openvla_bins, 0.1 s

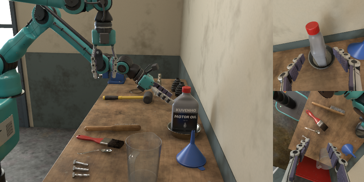R -121 -68 986, -1 95 30, 98 -4 18, 56. L 151 32 1173, 80 57 15, -3 30 -95, 88. Camera 561, 1 -95 -30

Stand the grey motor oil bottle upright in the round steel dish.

128 128 128 128 128 128 123 124 125 127 128 128 128 193
